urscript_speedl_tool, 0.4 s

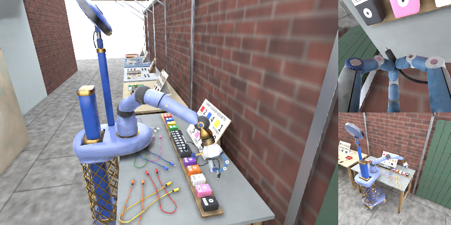R 232 634 782, 34 90 -28, 60 2 80, 2, tips 0 -9 131, 11 4 132, -6 2 133. Base. Camera 1618, -1 38 92, 100 2 0

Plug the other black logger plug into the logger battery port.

speedl(in_tool([-0.007, -0.128, 0.017, -0.69, 0.00, 0.94]), a=5)
rq_move(254)
set_thumb([0.000, 0.000, 0.000])
set_index([0.000, 0.000, 0.000])
set_middle([0.000, 0.000, 0.000])
set_base([0.000, 0.000, 0.000])
